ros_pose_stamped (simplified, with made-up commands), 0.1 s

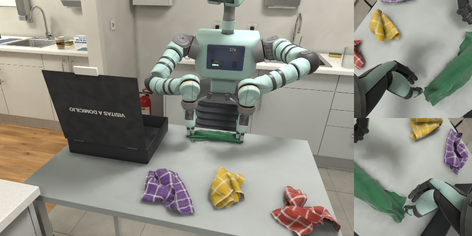R 497 -101 64, -59 0 -80, 80 0 -59, 19, tips 13 24 104, 17 55 105, 4 54 105. L 497 94 64, -60 0 -80, -80 0 60, 18, tips 13 -24 105, 17 -55 105, 4 -55 105. Base. Camera 1502 36 598, -88 -18 -43, -20 98 1
right_pose: {position: {x: 0.4971, y: -0.1008, z: 0.0643}, orientation: {x: -0.672, y: -0.671, z: 0.220, w: 0.222}}
right_gripper: {position: 0.0186}
right_thumb: {thumb_x: 0.0128, thumb_y: 0.0236, thumb_z: 0.1045}
right_index: {index_x: 0.0175, index_y: 0.0551, index_z: 0.1055}
right_middle: {middle_x: 0.0037, middle_y: 0.0545, middle_z: 0.1048}
left_pose: {position: {x: 0.4965, y: 0.0939, z: 0.0639}, orientation: {x: 0.671, y: -0.672, z: -0.222, w: 0.223}}
left_gripper: {position: 0.0183}
left_thumb: {thumb_x: 0.0125, thumb_y: -0.0239, thumb_z: 0.1045}
left_index: {index_x: 0.0175, index_y: -0.0549, index_z: 0.1049}
left_middle: {middle_x: 0.0036, middle_y: -0.0546, middle_z: 0.1048}
base: {forward: 0.0000, left: 0.0000, turn_left: 0.000}

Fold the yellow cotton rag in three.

right_pose: {position: {x: 0.5003, y: -0.1006, z: 0.0762}, orientation: {x: -0.683, y: -0.682, z: 0.183, w: 0.187}}
right_gripper: {position: 0.0189}
right_thumb: {thumb_x: 0.0128, thumb_y: 0.0228, thumb_z: 0.1047}
right_index: {index_x: 0.0175, index_y: 0.0550, index_z: 0.1059}
right_middle: {middle_x: 0.0037, middle_y: 0.0544, middle_z: 0.1049}
left_pose: {position: {x: 0.4998, y: 0.0939, z: 0.0757}, orientation: {x: 0.681, y: -0.683, z: -0.186, w: 0.188}}
left_gripper: {position: 0.0186}
left_thumb: {thumb_x: 0.0126, thumb_y: -0.0232, thumb_z: 0.1042}
left_index: {index_x: 0.0174, index_y: -0.0550, index_z: 0.1049}
left_middle: {middle_x: 0.0036, middle_y: -0.0550, middle_z: 0.1049}
base: {forward: 0.0001, left: 0.0001, turn_left: 0.000}
